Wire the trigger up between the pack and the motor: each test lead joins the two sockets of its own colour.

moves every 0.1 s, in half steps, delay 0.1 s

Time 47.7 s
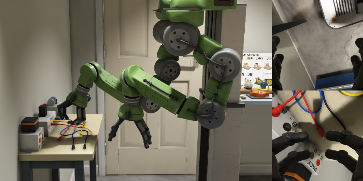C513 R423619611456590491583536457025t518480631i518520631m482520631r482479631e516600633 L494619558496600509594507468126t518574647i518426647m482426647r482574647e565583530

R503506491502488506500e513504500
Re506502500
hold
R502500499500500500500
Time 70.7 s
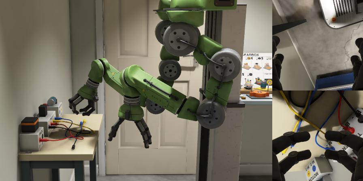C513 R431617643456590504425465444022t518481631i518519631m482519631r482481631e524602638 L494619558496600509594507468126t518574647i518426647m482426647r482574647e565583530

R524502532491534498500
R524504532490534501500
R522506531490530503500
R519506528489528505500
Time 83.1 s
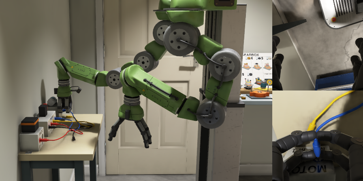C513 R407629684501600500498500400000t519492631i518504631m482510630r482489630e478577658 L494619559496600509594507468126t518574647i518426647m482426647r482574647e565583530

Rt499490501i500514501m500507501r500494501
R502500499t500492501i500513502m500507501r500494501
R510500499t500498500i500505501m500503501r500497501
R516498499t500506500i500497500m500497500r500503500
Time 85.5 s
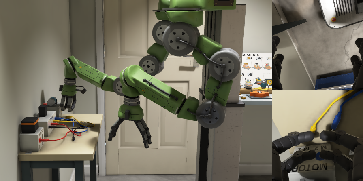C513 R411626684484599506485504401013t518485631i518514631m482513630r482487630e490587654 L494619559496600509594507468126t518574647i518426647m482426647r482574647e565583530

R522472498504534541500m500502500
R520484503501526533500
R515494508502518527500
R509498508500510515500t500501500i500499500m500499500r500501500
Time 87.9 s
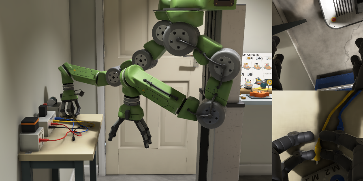C513 R415636684511598481464486408006t518488631i518510631m482511631r482488631e478575664 L494619559496600509594507468126t518574647i518426647m482426647r482574647e565583530

R502500499t500504500i500495500m500500499r500499499
Rt500504500
Rt500504500
Rt500500499i500499499r500501500
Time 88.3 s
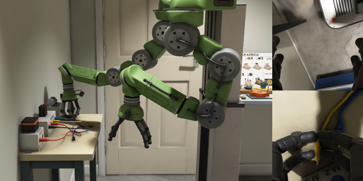C513 R415636684511598481464486408000t518492631i518506631m482511630r482487630e478575664 L494619559496600509594507468126t518574647i518426647m482426647r482574647e565583530

Rt500501498i500496497m500497498r500503498
hold
Ri500496498m500497499r500503499
Rm500497499
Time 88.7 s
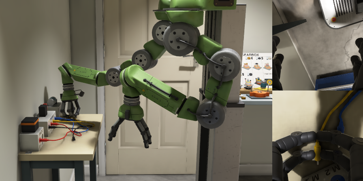C513 R415636685511598481464486408000t518492630i518505630m482511630r482488630e478575664 L494619559496600509594507468126t518574647i518426647m482426647r482574647e565583530

R501496498
R502490499
R502478501501496502500
R511460509509484508500
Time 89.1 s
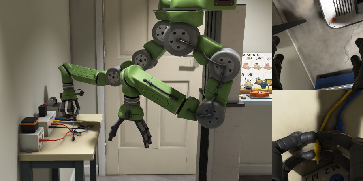C513 R415635685511598481464486408000t518492630i518505630m482511630r482488630e478575664 L494619559496600509594507468126t518574647i518426647m482426647r482574647e565583530

R518450520514472511500
R525458534517462509500
R524478545516456506500e515510500
R506502536513462500500e501502502
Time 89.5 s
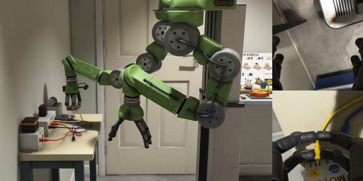C513 R418627689507599491482492402000t518492630i518505630m482511630r482488630e482578663 L494619559496600509594507468126t518574647i518426647m482426647r482574647e565583530

R489514520510472497500e486496502 Le498498501
R490512507505484496500
hold
hold
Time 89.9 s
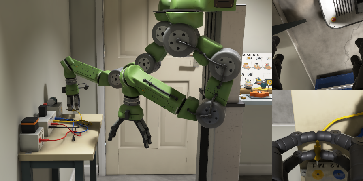C513 R417629695509600500504499400000t518492630i518505630m482511630r482488631e481578663 L493619559496600509594507468126t518574647i518426647m482426647r482574647e565583530

hold
Ri500498499
Rt500501500
R502498499t500501499
Ri500498498
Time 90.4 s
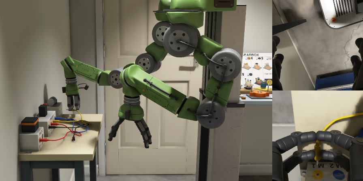C513 R417629695509600500504499400000t518492630i518505630m482511630r482488631e481578663 L494619559496600509594507468126t518574647i518426647m482426647r482574647e565583530

hold
hold
R491496497500500494500
R480496496500500487500
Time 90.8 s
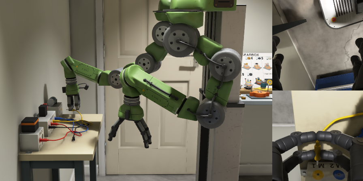C513 R417629695509600500504499400000t518492630i518505630m482511630r482488631e481578663 L494619559496600509594507468126t518574647i518426647m482426647r482574647e565583530

R474494497
R477496499
R482496497
R487496498
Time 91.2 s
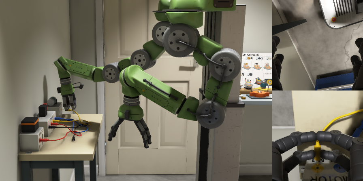C513 R412629695515599500504499400000t518492630i518505630m482511630r482488631e474571664 L493619559496600509594507468126t518574647i518426647m482426647r482574647e565583530

R485496498
R485498498
R491498498
hold
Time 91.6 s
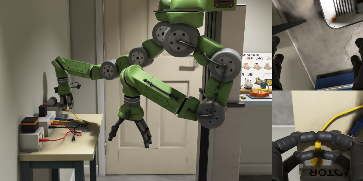C513 R409628695515599500504499400000t518492630i518505630m482511630r482488631e471567665 L494619559496600509594507468126t518574647i518426647m482426647r482574647e565583530

hold
hold
R500498500
R489498499
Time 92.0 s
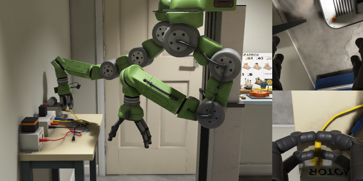C513 R409628695514599500504499400000t518492630i518505630m482511630r482488631e471567665 L494619559496600509594507468126t518574647i518426647m482426647r482574647e565583530

R479498498
R474498497
R472498498502500499500
R475498499
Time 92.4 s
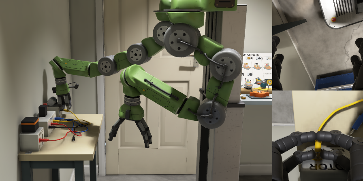C513 R406629695514599499506499400000t518492630i518505630m482511630r482489630e468563666 L494619559496600509594507468126t518574647i518426647m482426647r482574647e565583530

R479496500501504498500
R494496500
R510496497
R514496498
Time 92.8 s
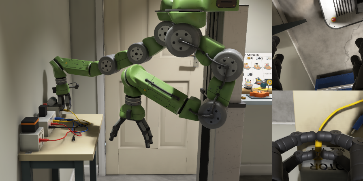C513 R406629695513599500507499400000t518492630i518505630m482512630r482489630e467562666 L494619559496600509594507468126t518574647i518426647m482426647r482574647e565583530

R514496498
R510496497
R503498497
hold
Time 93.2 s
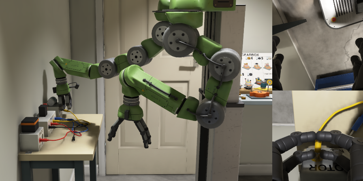C513 R407628695514599500505499400000t518492630i518505630m482511630r482488631e469565665 L493619559496600509595507468126t518574647i518426647m482426647r482574647e565583530

hold
hold
hold
R502498499
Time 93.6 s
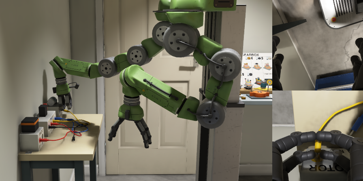C513 R407628695515599500505499400000t518492630i518505630m482511630r482488630e469564665 L494619559496600509594507468126t518574647i518426647m482426647r482574647e565583530

R501496498t500499500i500499499m500498499r500502499
R503496497501500502500t500496500i500505500m500502500r500499499
Rt500493501i500511501m500505501r500496500
R502500499t500493501i500511501m500506501r500495501
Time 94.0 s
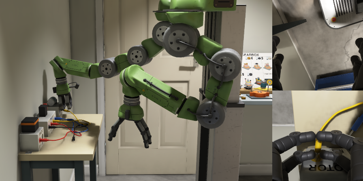C513 R407628694515599500505499400000t518490630i518506630m482511630r482489630e469565665 L494619559496600509594507468126t518574647i518426647m482426647r482574647e565583530

Rr500496501
R504498499
R512496499
R516496499t500505500i500497500m500497500r500503500
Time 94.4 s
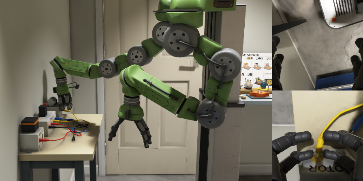C513 R407628694514599500505499400017t518483631i518516631m482516631r482484631e469565665 L494619559496600509594507468126t518574647i518426647m482426647r482574647e565583530

R515498500t500507500i500495500m500495500r500505500
Ri500495500m500495500r500505500
Rt500504500i500495500m500494500r500505500
Rt500503500i500495500m500494500r500505500
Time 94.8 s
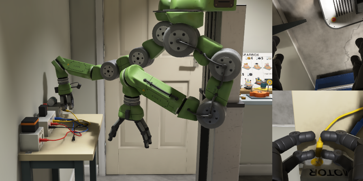C513 R409628695514599500505499400006t518490631i518512631m482512631r482488631e471568664 L494619559496600509594507468126t518574647i518426647m482426647r482574647e565583530

Rt500503500i500495500m500499500r500505500
Rt500504500i500495500m500500499r500501499
Rt500499499i500499499m500497498r500503498
Rt500505496i500491494m500487493r500511494
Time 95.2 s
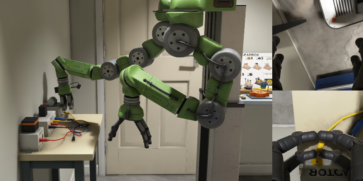C513 R409628695514599500505499400000t518493631i518507631m482511632r482491631e471568664 L494619559496600509594507468126t518574647i518426647m482426647r482574647e565583530

Rt500502498i500495497m500492497r500506497
Rt500505497i500493496m500492496r500507496
Rt500501499i500498499m500498499r500502499
hold
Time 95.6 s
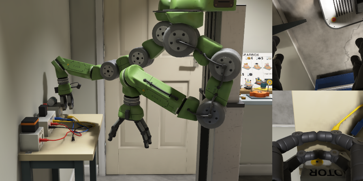C513 R409628695514599500505499400000t518493630i518506630m482507630r482494630e471568664 L494619559496600509594507468126t518574647i518426647m482426647r482574647e565583530

Ri500499499r500501499
Rt500501500m500498499
R501496498501500502500
R508488498506506513500t500498500i500502500m500502500r500498500
R515480495509514524500t500492501i500508501m500508501r500492501
R522474491511520536500t500488502i500512501m500512501r500488501
R525468486511526543500t500491501
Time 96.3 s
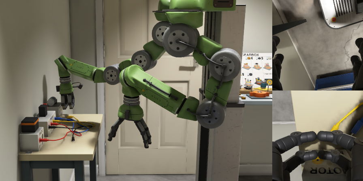C513 R410627694505600503500503400003t518490630i518508630m482509630r482491630e477575662 L493619559496600509594507468126t518574647i518426647m482426647r482574647e565583530

R529468477509528543500t500496499m500506500
R527472471507528544500t500499499i500503500
R521484467504528541500
R516492464501526539500
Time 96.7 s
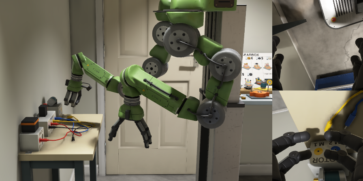C513 R415620691475596512479507403021t518481631i518518631m482519631r482481631e495590655 L494619559496600509594507468126t518574647i518426647m482426647r482574647e565583530

R512500469499520532500
R508504477499514523500
R502502487500506515500
hold
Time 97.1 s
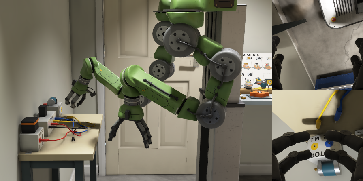C513 R416620685456588518463500407022t518481631i518519631m482519631r482481631e508598648 L494619559496600509594507468126t518574647i518426647m482426647r482574647e565583530

hold
hold
hold
R502514499491498484500
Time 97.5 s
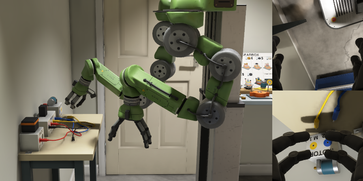C513 R416620684454587518462499407022t518481631i518519631m482519631r482481631e510599647 L494619559496600509594507468126t518574647i518426647m482426647r482574647e565583530

R502532501481496470500
R499542502474492460500
R498546501472492456500
R499542502473492458500
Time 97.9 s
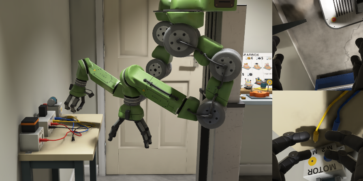C513 R417627684475597503465494406022t518481631i518519631m482519631r482481631e501595652 L494619559496600509594507468126t518574647i518426647m482426647r482574647e565583530

R500538500477494463500
R500530500485496477500
R502522499t500504500i500497500m500497500r500503500
R504514499t500506500i500495500m500495500r500505500
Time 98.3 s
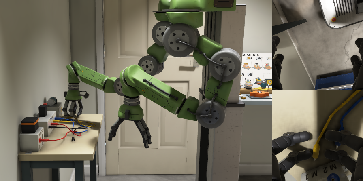C513 R417636684497599488467488406022t518481631i518519631m482519631r482481631e488586659 L493619559496600509594507468126t518574647i518426647m482426647r482574647e565583530

R504508499i500495500m500495500r500505500
Rt500504500i500495500m500495500r500505500
Ri500495500m500495500r500505500
Rt500503500i500495500m500495500r500505500
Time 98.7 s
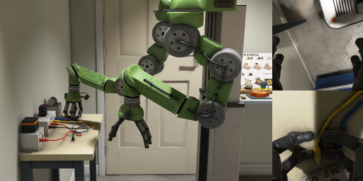C513 R417637684496599488467488406010t518488631i518513631m482513631r482487631e488586659 L494619559496600509594507468126t518574647i518426647m482426647r482574647e565583530

Rt500503500i500495500m500498500r500501500
Rt500504499i500494499m500500499r500500499
R501500498t500504500i500494500
Rt500504500i500495500
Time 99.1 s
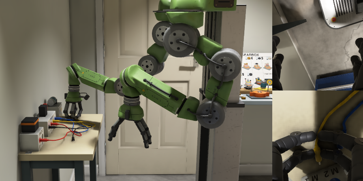C513 R417638684496599489467488406000t518492630i518507631m482512631r482487631e488586659 L494619559496600509594507468126t518574647i518426647m482426647r482574647e565583530

Rt500504500i500495500
Rt500504500i500494499
Rt500505499
Rt500505499
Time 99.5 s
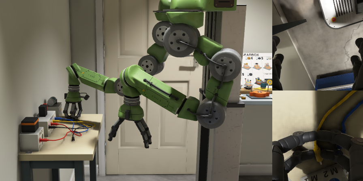C513 R417637683496599489467488406000t518494632i518505632m482512630r482487631e488586659 L494619559496600509594507468126t518574647i518426647m482426647r482574647e565583530

Rt500501499i500496498m500499500
Rt500510492i500483488m500486492r500515492
R502500499t500518484i500472475m500474481r500526480
R502492499t500523478i500466464m500468471r500533470
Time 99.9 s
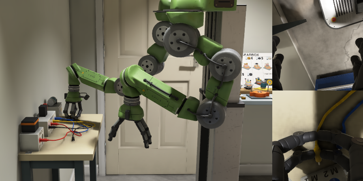C513 R417638684496599488467488406000t518495631i518505632m482511630r482488630e488586659 L494619559496600509594507468126t518574647i518426647m482426647r482574647e565583530

R504480501i500466466r500533471
R513456515506492498500t501522480m500469472
R521434536513484496500
R513452544516480497500
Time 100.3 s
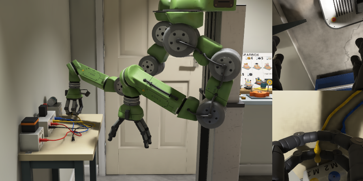C513 R418633685497599490469490406000t518496630i518505631m482511630r482488630e488586659 L494619559496600509594507468126t518574647i518426647m482426647r482574647e565583530

R498492544513478496500
R492510529510484497500t500521481i500468468m500469473r500532472
R495506512t500517485i500472475m500473479r500528478
R500500500502500499500t499514488i500477480m500477484r500524483
